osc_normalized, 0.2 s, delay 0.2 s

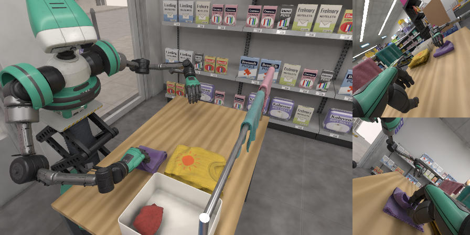R 497 -103 38, -1 57 -82, -3 82 57, 1, tips 16 42 122, 21 58 125, 4 56 124, -13 53 122, -28 56 109. L 531 335 117, 23 -35 -91, -52 75 -42, 34, tips 14 -23 124, 21 -72 126, 4 -71 126, -13 -72 122, -28 -74 109. Base. Camera 932 -590 666, -39 74 -55, 89 46 -2

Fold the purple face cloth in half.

[0.002, -0.016, -0.008, -0.119, -0.011, 0.000, 0.68, 0.000, -0.039, 0.007, 0.001, 0.014, 0.006, 0.000, 0.019, 0.000, 0.000, 0.014, 0.000, 0.000, 0.013, 0.000, 0.000, 0.000, 0.000, 0.000, 0.000, 0.000, 0.29, 0.000, 0.000, 0.000, 0.000, 0.000, 0.000, 0.000, 0.000, 0.000, 0.000, 0.000, 0.000, 0.000, 0.000, 0.000, 0.000, 0.000, 0.000]
